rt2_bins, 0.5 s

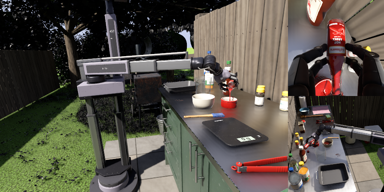R 402 924 106, -21 71 -67, 48 67 56, 36, tips 19 -25 146, 18 27 146, -18 25 146, -18 -24 146. Camera 1397 279 375, -96 7 -27, 9 99 -8

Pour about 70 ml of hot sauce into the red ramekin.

0 130 130 128 126 135 120 212 128 128 128 128 128 128 128 128 128 128 128 128
